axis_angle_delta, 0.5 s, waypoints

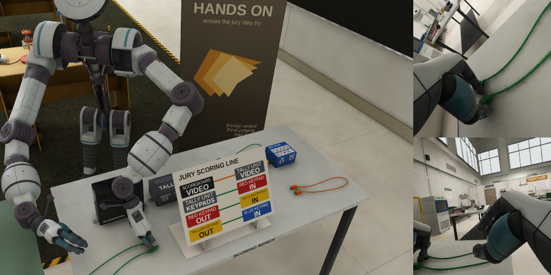R 862 208 104, 1 86 -51, 76 33 56, 31, tips 21 32 153, 30 83 155, 6 84 154. L 748 426 21, -16 21 -96, -78 -62 -1, 11, tips 21 -37 153, 23 -83 154, 9 -54 90. Base. Camera 1729 682 1268, -81 -3 -58, -9 99 6

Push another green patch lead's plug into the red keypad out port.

right position: 0.0 0.0 -0.1; gripper: 3.2; thumb: 0.0 0.0 0.0; index: 0.0 0.1 0.0; middle: 0.0 0.1 0.0
left position: -0.4 0.6 2.4; rotation: -0.73 -0.68 -0.01 5.6; gripper: 0.2; thumb: 0.1 -0.4 -0.1; index: 0.1 0.5 0.0; middle: 0.0 -0.1 -0.2
base: 0.0 0.0 0.0
